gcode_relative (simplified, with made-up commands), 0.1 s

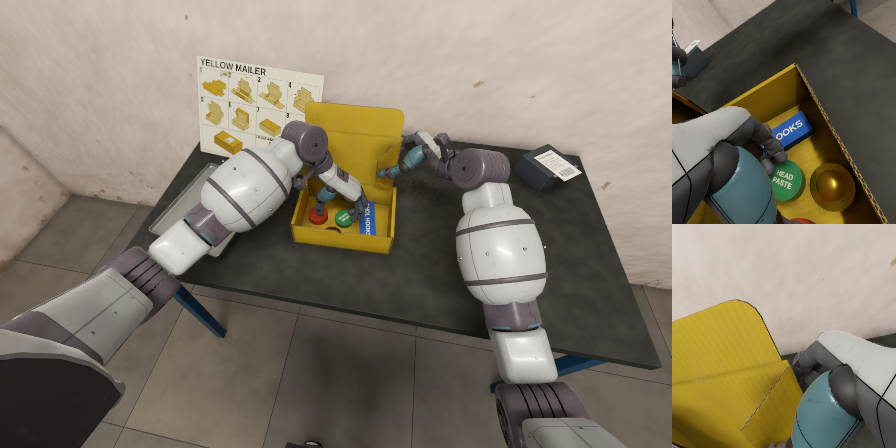R 738 1 962, 4 79 -61, 100 -8 -4, 61, tips 22 12 152, 30 94 154, 6 94 154. L 650 116 826, -2 17 -98, -17 97 17, 72, tips 21 -12 153, 30 -108 154, 6 -101 153. Base. Head 11 54. Camera 124 14 1518, 57 12 -81, 20 -98 0

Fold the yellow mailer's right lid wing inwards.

T1 G91 G1 X0.0 Y-2.2 Z1.6 A0.0 B0.0 C0.0 S64.2
T1 M100 (thumb) -0.4 1.4 -0.5
T2 G91 G1 X0.0 Y0.0 Z0.0 A0.0 B0.0 C0.0 S75.2
T2 M100 (middle) -0.9 -1.7 0.4
